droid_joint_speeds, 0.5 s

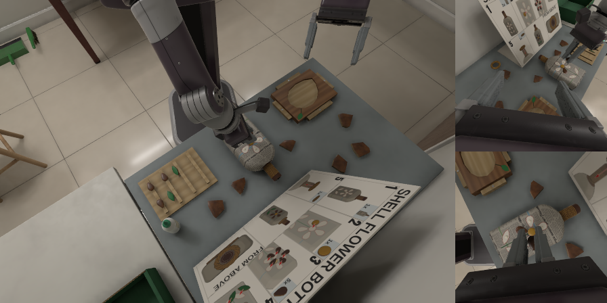R joints -23 50 46 39 40 44 77, 506 105 103, -5 46 -88, 99 12 1, 17. L joints 46 1 58 103 95 49 11, 413 312 245, 72 -34 -60, -52 -84 -16, 94. Torso joints 751. Base. Camera 780 1 675, -39 6 -92, 20 98 -2

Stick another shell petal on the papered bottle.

[-0.16, 0.38, -0.22, -0.22, 0.00, 0.02, 0.07, 0.85, 0.00, 0.00, 0.00, 0.00, 0.00, 0.00, 0.00, 0.00, 0.000, 0.000, 0.000, 0.000]
